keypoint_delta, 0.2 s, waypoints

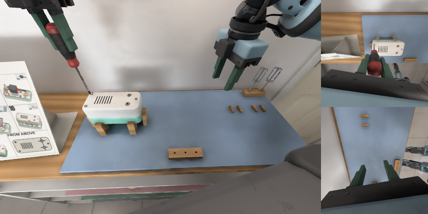R 185 221 308, 0 100 0, 26 0 -97, 52. L -235 123 316, 0 100 0, 98 0 -20, 31. Base. Head -15 48. Camera 429, 0 74 67, 100 0 0

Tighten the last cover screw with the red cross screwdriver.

R501500501498499499498499500 L500505501481500485523500515 B500500500
